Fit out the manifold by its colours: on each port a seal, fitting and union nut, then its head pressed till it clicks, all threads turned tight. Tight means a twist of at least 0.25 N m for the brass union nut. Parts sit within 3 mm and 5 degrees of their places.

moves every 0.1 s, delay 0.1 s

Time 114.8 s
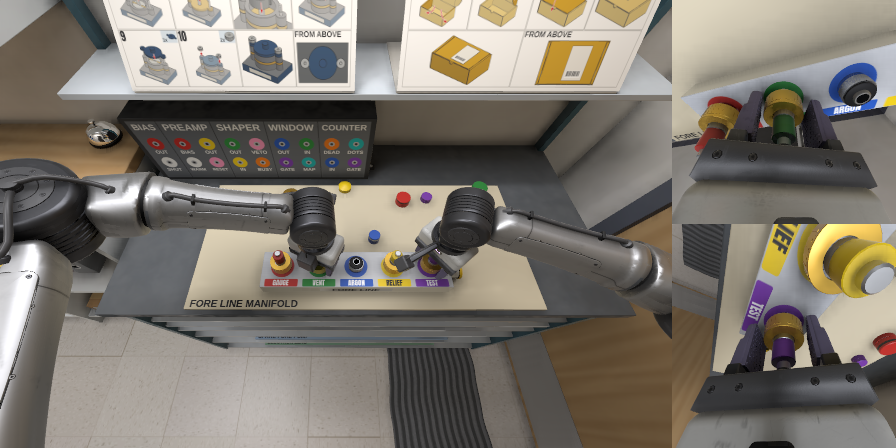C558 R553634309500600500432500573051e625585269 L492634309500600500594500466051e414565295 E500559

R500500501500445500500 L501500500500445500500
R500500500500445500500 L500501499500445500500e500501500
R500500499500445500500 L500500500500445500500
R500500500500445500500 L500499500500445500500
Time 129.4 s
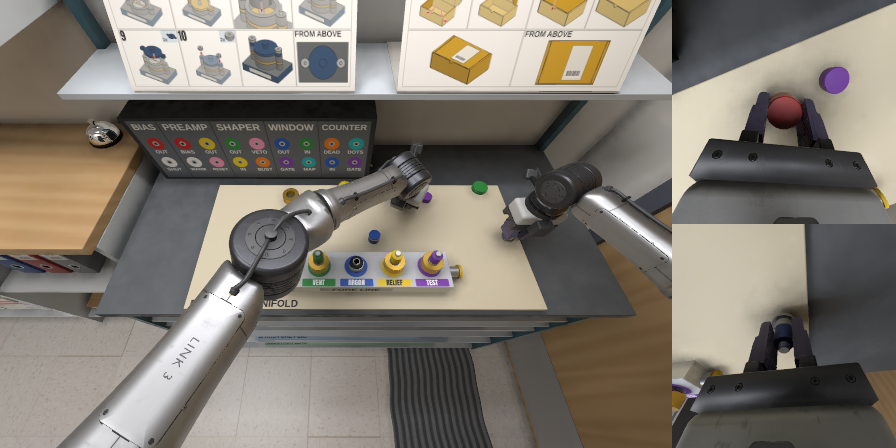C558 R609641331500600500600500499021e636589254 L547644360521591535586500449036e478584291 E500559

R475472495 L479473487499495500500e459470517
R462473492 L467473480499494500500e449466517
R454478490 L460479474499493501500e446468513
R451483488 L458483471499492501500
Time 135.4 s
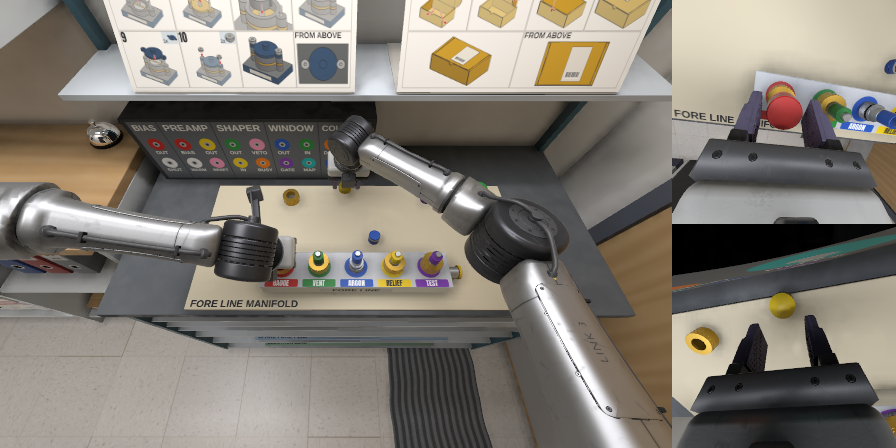C558 R508637368498597524600502500048e564587297 L471622309500591541600500499050e394554285 E500559

hold
hold
hold
hold
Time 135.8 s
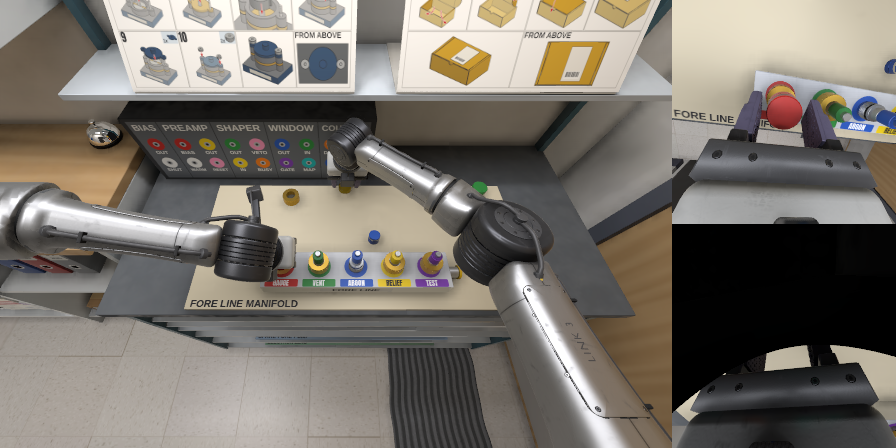C558 R508639371498597526600502500048e561588297 L471622309500591541600500499050e394554285 E500559

hold
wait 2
R500504501498500500500 L500495499
R500508501495500499500 L500488499499500500500
R499511502492500499500 L499480507496500500500
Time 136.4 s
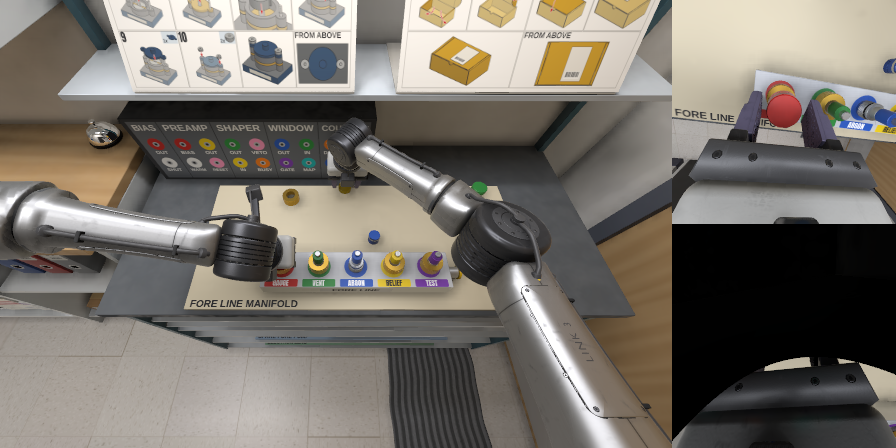C558 R508640371498597524600502500048e560588296 L471621309500591540600500499050e394553285 E500559

R499513502491500499500 L499476517493500500506
R499513502494500499500 L499484531490500500500e504489500
R500512501498500499460 L500496541487500500500
R501508501500500499460 L500505545485500500500
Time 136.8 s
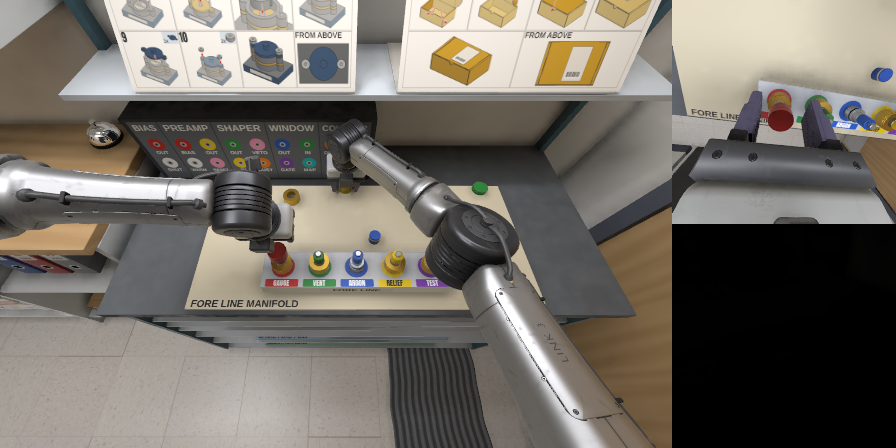C558 R507646371500599514600500499048e550589296 L471614319500596529600500499050e394548284 E500559

R501504501500500500460 L500510545485500500500
L499514544487500500500
R500500500500500500460 L499516540489500500500
R500500500500500500462 L499518530491500500500
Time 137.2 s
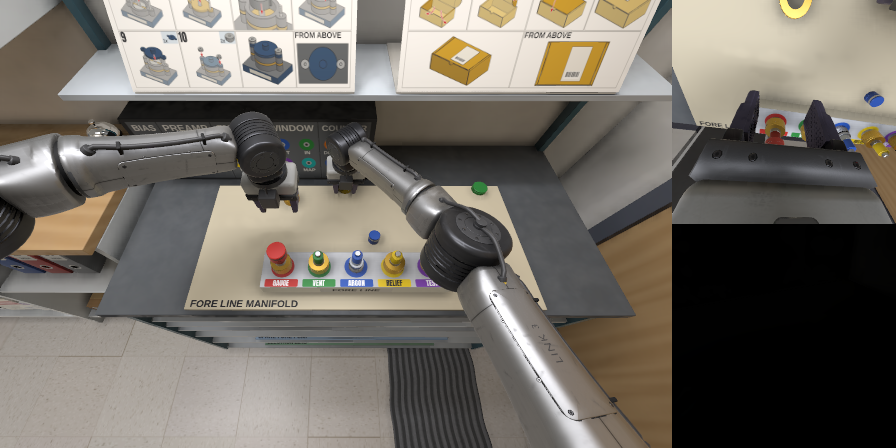C558 R507647372500599514600500499036e548590295 L471618338500600508600500499056e402554290 E500559

L499518519494500500500e518511509
L500514510e511506505
L500509504500500501500
hold
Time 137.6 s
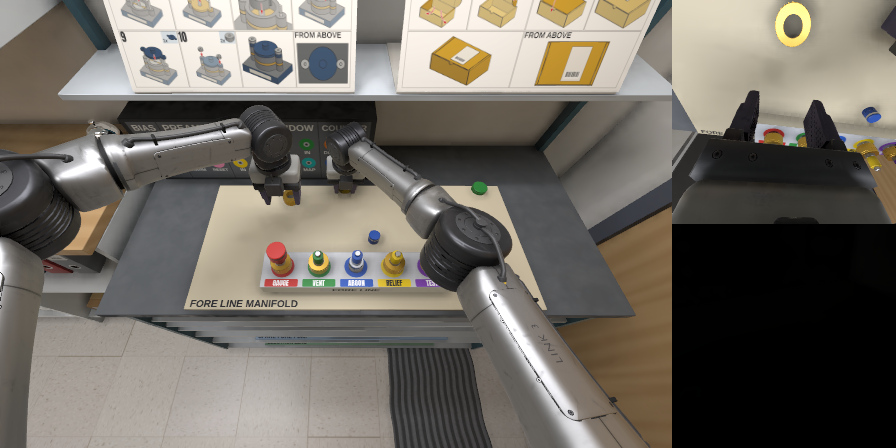C558 R507647372500599514600500500035e548590295 L471624346500600500600500499056e410559293 E500559

hold
hold
R500494498 L500504506500497500500
R501487495 L500509513500491500500
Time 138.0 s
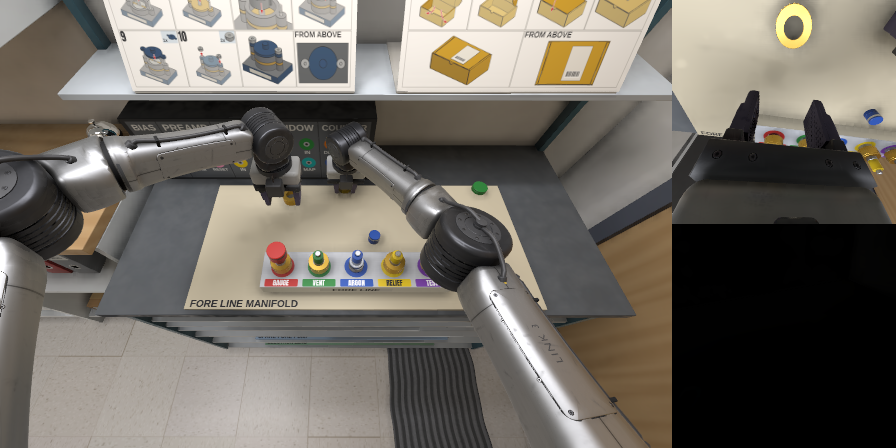C558 R507647372500599513600500499035e548590295 L471625346500600500600500500056e410560294 E500559

R506476488e533489504 L501516523500480500500
R511469480e545486504 L501521532500470500500
R515469469e552489501 L501523532500470500500
R517474460e555492496 L500522525501476500500
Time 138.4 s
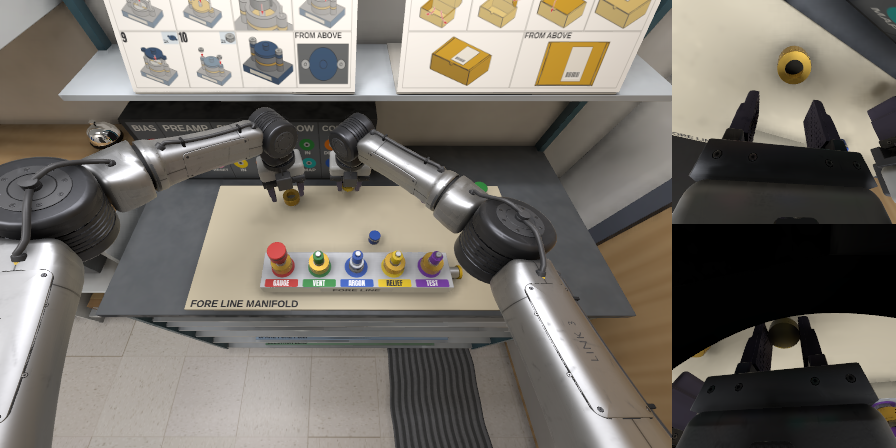C558 R510636365500599514600500499035e561586297 L471633357500600499595500532056e418565296 E500559

R518478454 L499517514501486500500
R519481453 L499511506500494500500
R519482454 L500505502500498500500
R519482454
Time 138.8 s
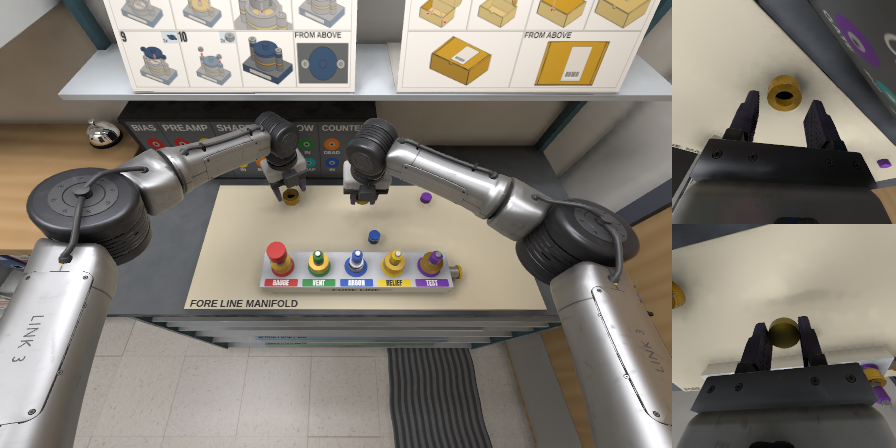C558 R518627346500599514600500500035e583583294 L471639362500600499587500549056e425571298 E500559

R519482453e535492488
R519483453e533492487
R519484453e531493486
R518485454
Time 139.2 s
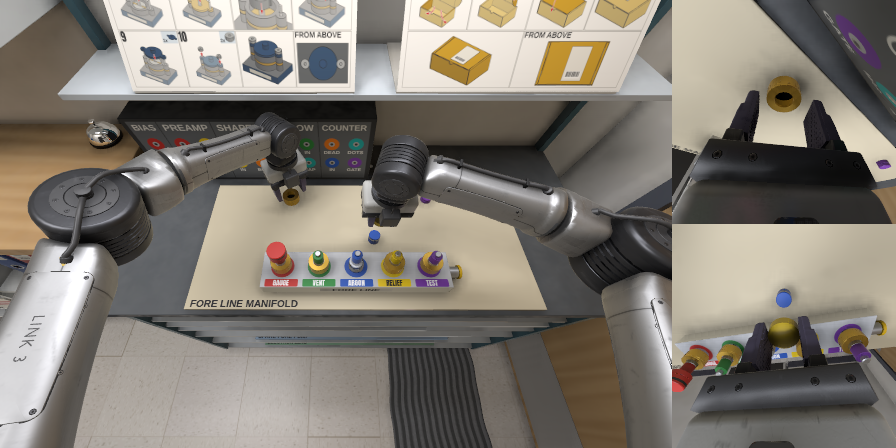C558 R526619326500599514600500499035e599580288 L471639362500600500587500549056e425571298 E500559

R516489461
R512494470
R507499482
R503502491
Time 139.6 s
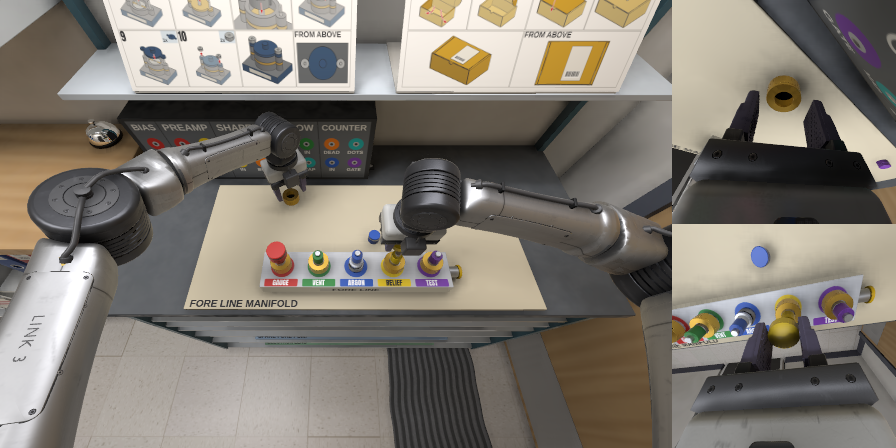C558 R532615310500599514600500500035e610579283 L471639362500600500587500549056e425571298 E500559

R501502496
hold
hold
hold
hold
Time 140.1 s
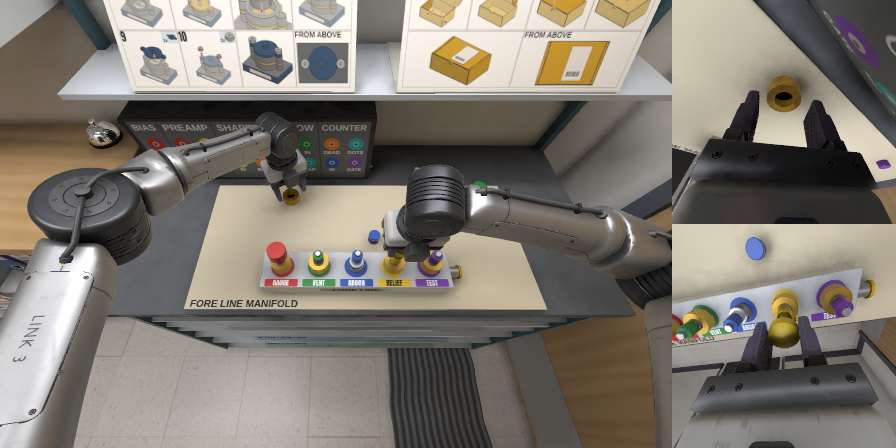C558 R533616309500599514600500499035e611579282 L471639362500600500587500549056e425571298 E500559

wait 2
R500507500 L500507501
R499513501 L500514501
R499514500 L500516500
R500511500 L500513500500500500460
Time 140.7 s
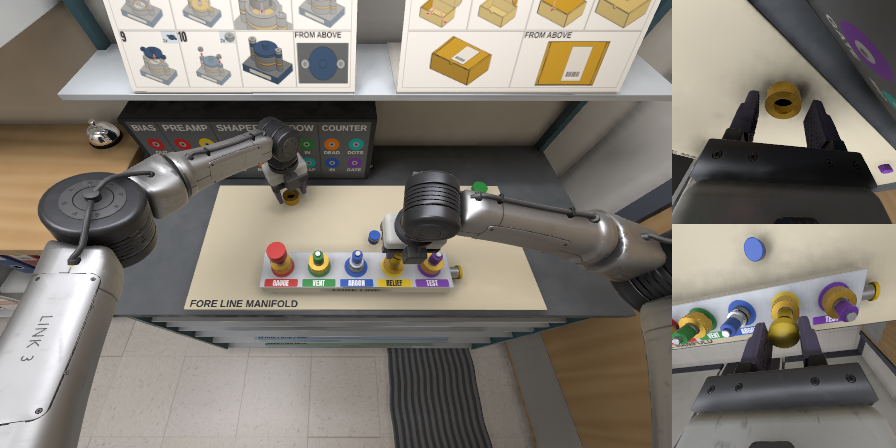C558 R532619309500599513600500499035e611581282 L471643363500600500587500549056e426573298 E500559

R500509500 L499508500501500500460
R500508500 L500504500501500500460
R500508500 L500502500500500500460
R500509500 L500501500500500500460
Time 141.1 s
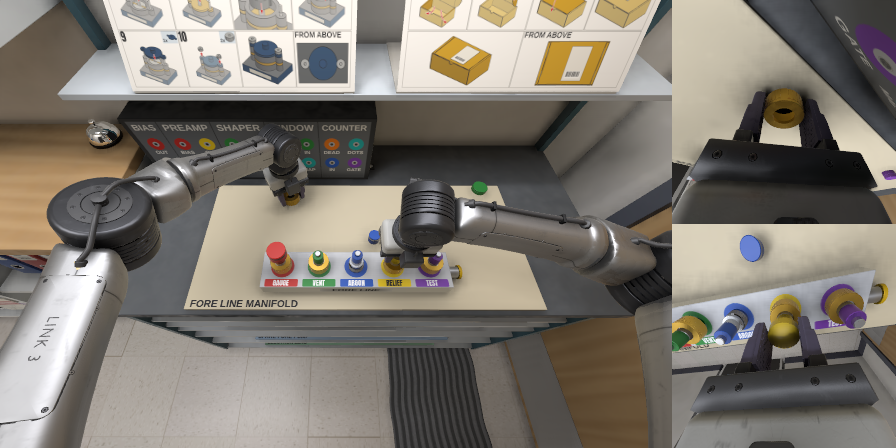C558 R532623309500599513600500499035e611583281 L471646363500600500587500549044e426576298 E500559

R500512499 L500501500500500500490
R500515499 L500501500500500500490
R500515499 L500501500500500500490
hold
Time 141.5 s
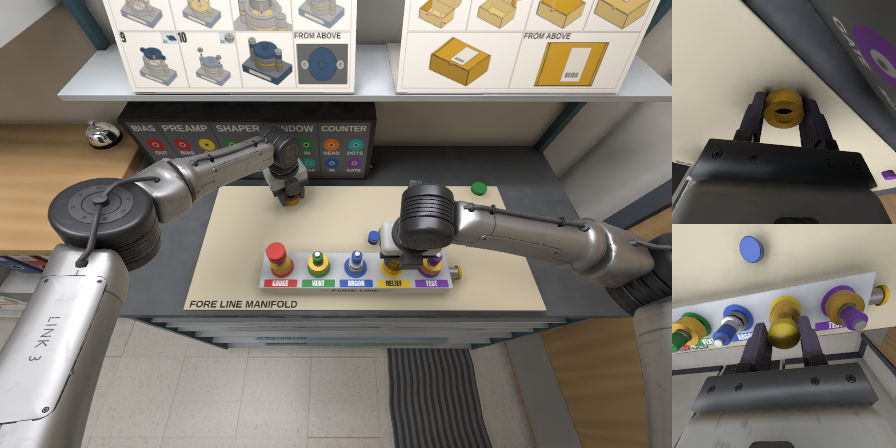C558 R532624309500599514600500500035e611584281 L471646363500600500587500549043e426576298 E500559

R500509499
R500505499499501499514
R500503499
R500500499499500500500
hold
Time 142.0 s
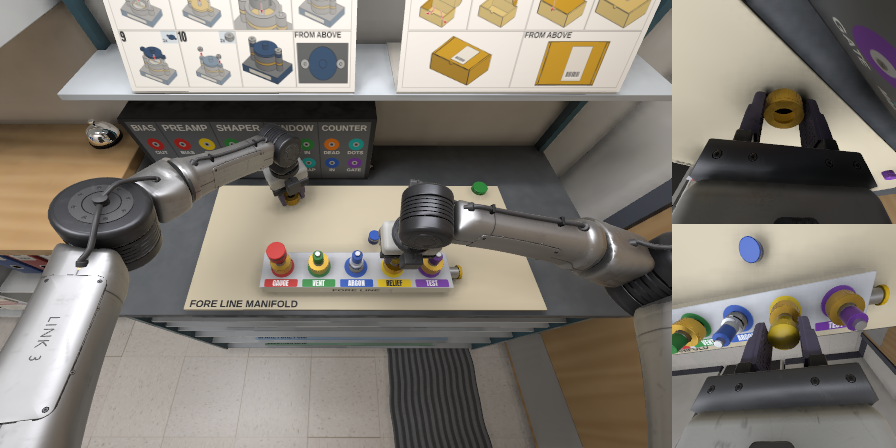C558 R532624309500599514600500499035e611584281 L471646363500600500587500549043e426576298 E500559

hold
hold
hold
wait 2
R500493500 L500494499
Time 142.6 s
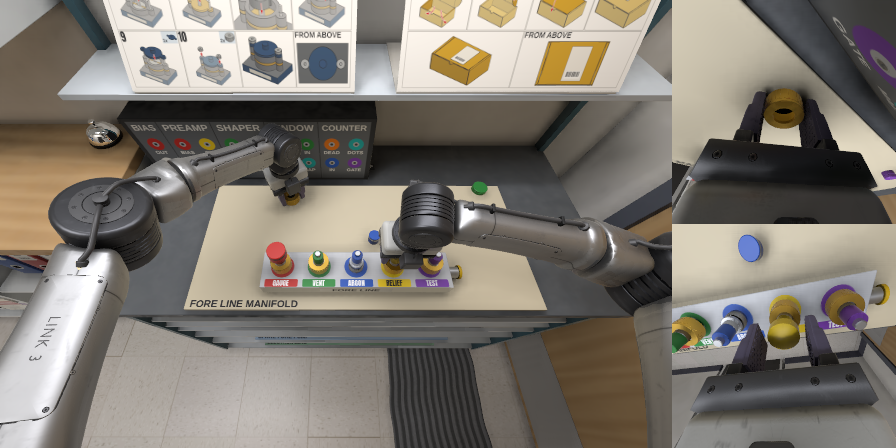C558 R532624309500599514600500499049e611584281 L471646363500600500587500549043e426576298 E500559

R502486501e501489501 L501486497500499500500
R512480510 L507475491500495500500
R524480520500500500504 L515469482500492500500
R534488528 L523470472500489500500e490474498
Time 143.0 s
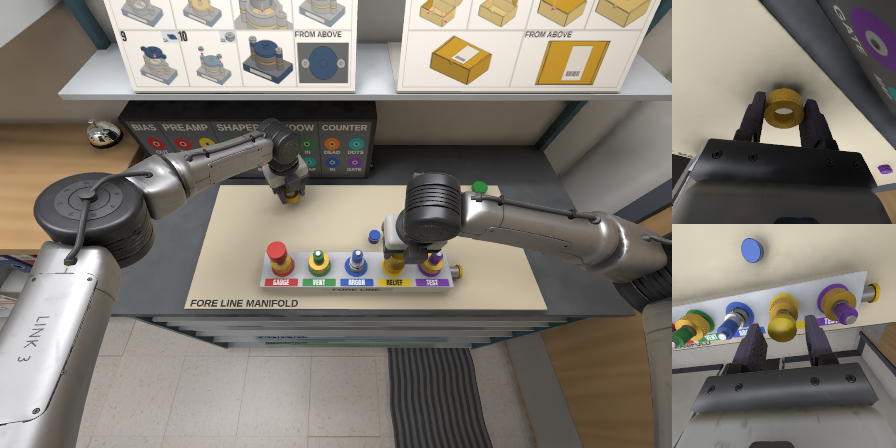C558 R534619310500599514600500499049e613580281 L472640361500600500586500552043e424572298 E500559

R539499532 L528475465499486500500e495473498
R540508534 L530479462499484500500e500477499
R540511535 L531482461499483500500e502482499
R539512536 L531483461500482500500e504483499
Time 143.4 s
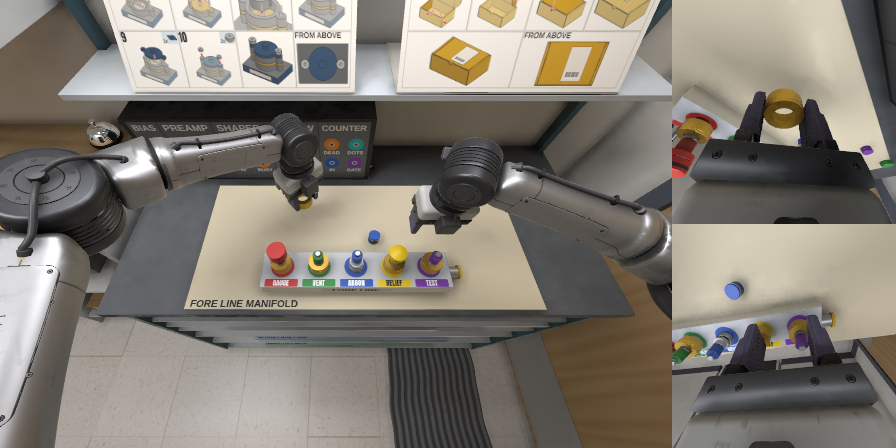C558 R550617324500599513600500499053e620578275 L483629347500600500574500568043e422561297 E500559

R539513535 L532483461500482500500e508481499
R539514535 L532483460500483499500e511483500
R539513535 L532484460499483499500e514483500
R539512535 L531484460499484500500
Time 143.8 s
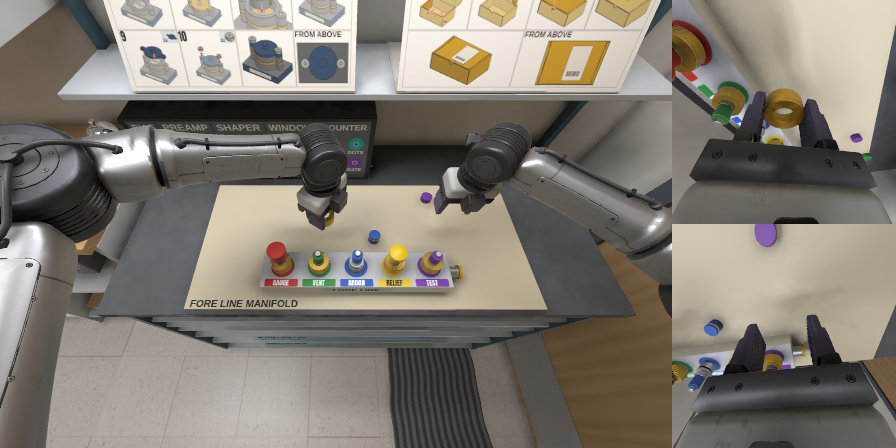C558 R568622339500599513600501499053e623580272 L496622329500600501554500584043e425554297 E500559

R539513535 L530486462500486500500
R538514535 L525490468500490500500
R537515535502500499500 L520494475499493500500
R537517536504500499500 L512499484499496500500
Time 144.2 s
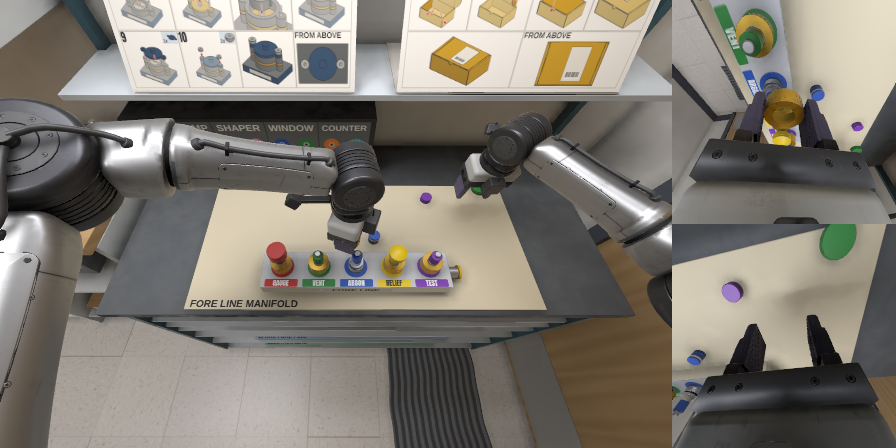C558 R585628354499599513600501499053e620582274 L508616313500600501535500594043e432547296 E500559

R535519534505500499500 L506502492
R527520526502500500500
R518519517498500500500
R509515510497500500500
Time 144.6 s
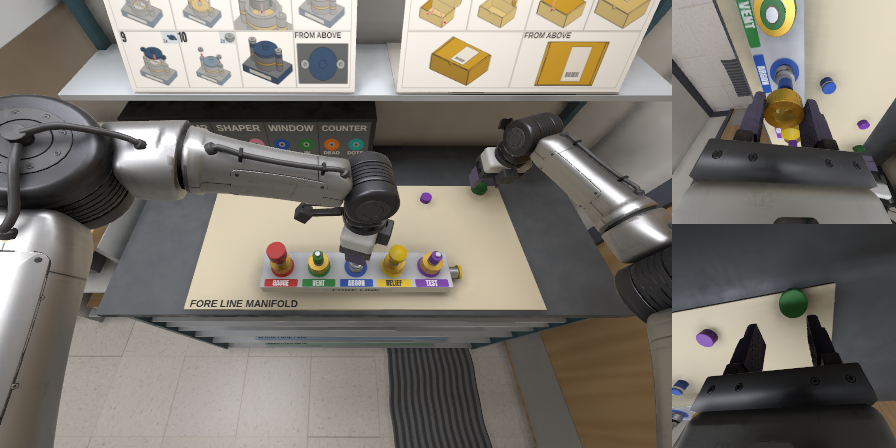C558 R600636367500599517600500499053e614585279 L512616309500600500532500595043e435547297 E500559

R502509505
R500504501
hold
hold
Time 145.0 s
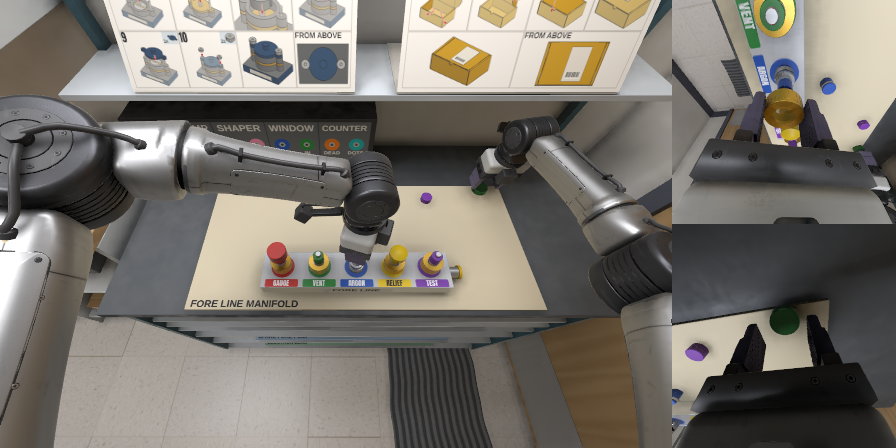C558 R603640370500599514600500499053e609586282 L512616309500600500532500595043e435547297 E500559

hold
hold
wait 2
R500507501 L500507500
R499514502 L500514500
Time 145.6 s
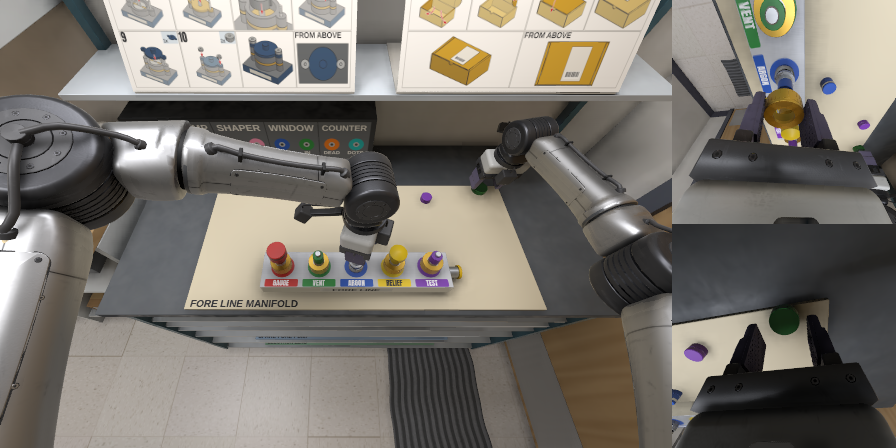C558 R603640369500599514600500499053e609586282 L512616309500600500532500595043e435547297 E500559

R499516501 L500521500e504508502
R499513501500500500460 L500523501
R500508501500500500460 L500522501
R501504501500500500460 L500519501
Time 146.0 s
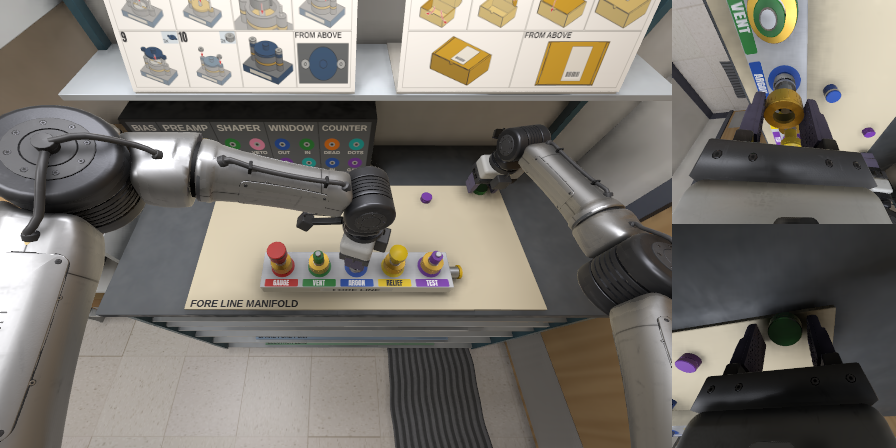C558 R602646370500599514600500499053e606589283 L512625309500600500532501595043e436551298 E500559

L500515500
R499501500500500500460 L500513500
R499500500500500500460 L500510500
L500508500501503500500
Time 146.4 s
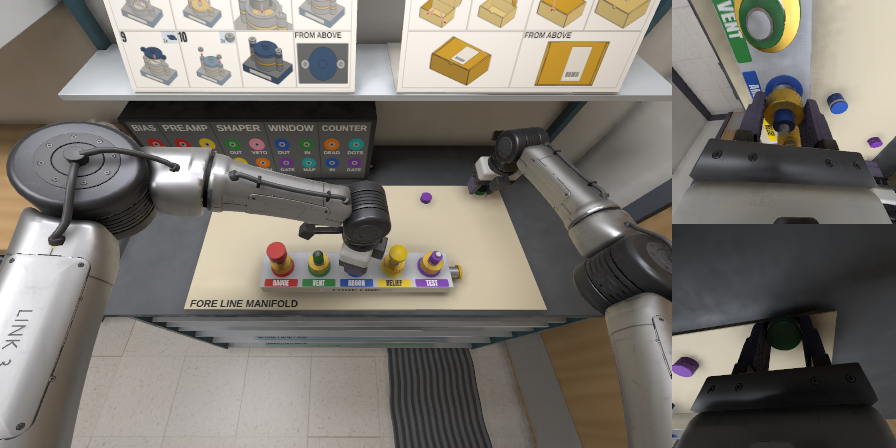C558 R602647370500599514600500499039e606589283 L512632309500600500532500595043e437556298 E500559

L500504500501522500500
L500502501500542500500e498503500
Re501496500 L500502501500551500500
L500502501500553500500
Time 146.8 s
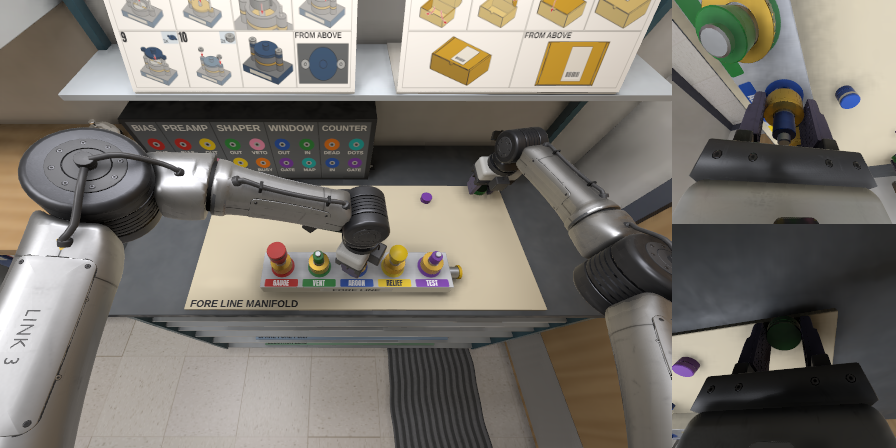C558 R602647370500599514600500499039e606589283 L512634309500600500560500580043e437557299 E500559

L500502501500554500500
L500502501500554500500e498504500
L500502500500554500500
L500502500500554500500
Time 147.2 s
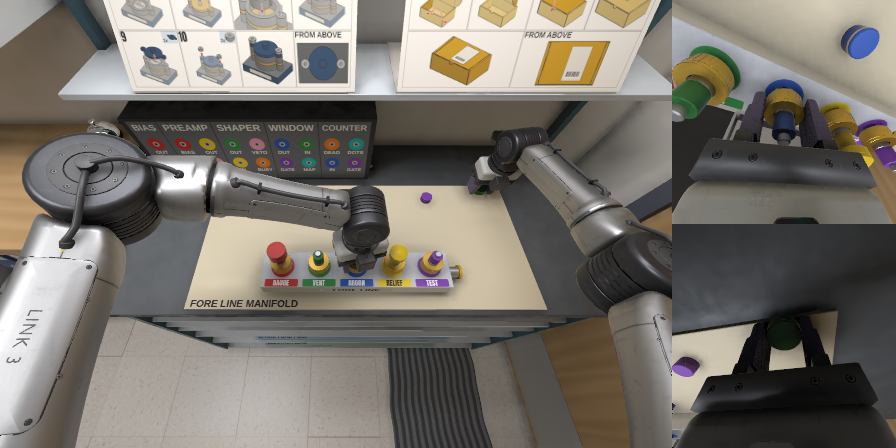C558 R602647370500599514600500499039e606588283 L512633309500600500599500514043e436559299 E500559

L500502500500554500500e500505501
L500502501500554500500
L500502501500553500500e499502500
L499502501500553500500
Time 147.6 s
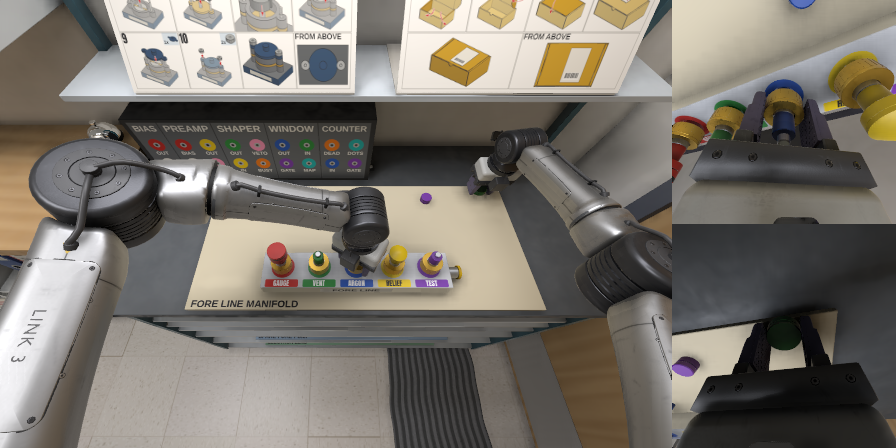C558 R602648370500599514600500499039e606589283 L512635309500600500579500438043e435561299 E500559

L499502501500553500500
L499502501500553500500e499501500
L500502501500554500500
L499502501500554500500
